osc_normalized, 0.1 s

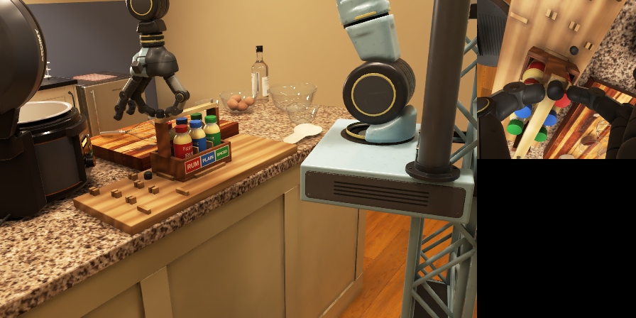R 598 73 202, 0 1 -100, 100 8 0, 27, tips 0 -27 158, 30 109 168, 0 24 161, -30 110 168. Camera -44 982 470, 40 -85 -34, -91 -41 -5

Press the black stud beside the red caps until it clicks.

[0.000, 0.000, 0.000, 0.000, 0.000, 0.000, 0.61, 0.000, 0.000, 0.000, 0.000, 0.018, -0.012, 0.000, -0.007, -0.003, 0.000, 0.023, -0.016]
